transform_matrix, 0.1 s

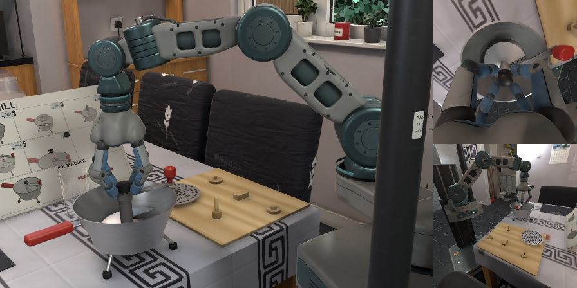R 421 446 161, 0 -1 -100, -77 -64 0, 41, tips 0 -30 157, 29 0 157, 0 30 157, -30 0 157. Camera -532 543 550, 91 -28 -31, -31 -95 -3
matrix: 0.636 -0.771 0.000 0.421 -0.771 -0.636 -0.006 0.446 0.005 0.004 -1.000 0.161; gripper: 0.041; thumb: 0.000 -0.030 0.157; index: 0.029 0.000 0.157; middle: 0.000 0.030 0.157; ring: -0.030 0.000 0.157

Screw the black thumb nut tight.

matrix: 0.602 -0.798 -0.001 0.421 -0.798 -0.602 -0.007 0.445 0.005 0.004 -1.000 0.162; gripper: 0.035; thumb: 0.000 -0.028 0.157; index: 0.025 0.000 0.157; middle: 0.000 0.026 0.157; ring: -0.026 0.000 0.157
